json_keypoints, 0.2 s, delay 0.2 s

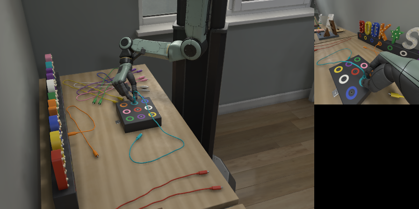R 184 -258 78, 21 49 -85, 90 -44 -3, 0, tips 19 44 148, 24 69 151, 8 54 76, -14 52 67. Base. Camera 1377 190 840, -81 -22 -53, -26 96 -1
{"arm": {"points": [159.2, -316.4, 179.9, 175.5, -253.7, 78.5, 193.5, -262.4, 77.9], "thumb": [19.2, 43.9, 148.1], "index": [24.0, 68.9, 150.5], "middle": [8.4, 53.8, 75.6], "ring": [-13.6, 51.8, 67.1]}, "base": [0.0, 0.0, 0.000]}

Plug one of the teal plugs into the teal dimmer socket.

{"arm": {"points": [159.9, -314.9, 171.9, 175.8, -251.9, 70.5, 194.2, -261.0, 69.9], "thumb": [22.1, 71.4, 137.0], "index": [26.5, 40.6, 137.4], "middle": [8.3, 53.8, 75.3], "ring": [-13.6, 51.8, 66.9]}, "base": [0.1, 0.0, 0.000]}
